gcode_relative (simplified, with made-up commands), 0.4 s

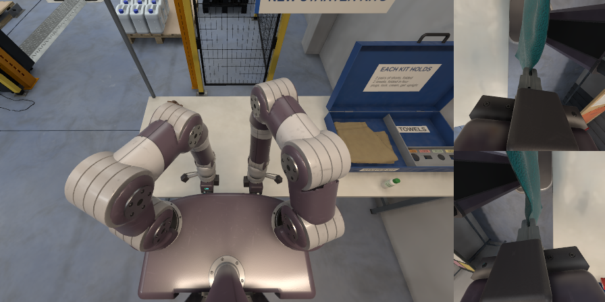R 208 -115 965, -32 0 -95, 95 0 -32, 4. L 215 77 967, -30 0 -95, -95 1 30, 4. Base. Head 0 62. Camera 5 0 1763, 47 0 -88, 0 -100 0

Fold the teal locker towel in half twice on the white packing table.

T1 G91 G1 X6.5 Y0.2 Z-43.6 A-0.1 B1.0 C0.0 S0.0
T2 G91 G1 X5.6 Y-0.4 Z-46.2 A-0.1 B1.4 C-0.2 S0.0
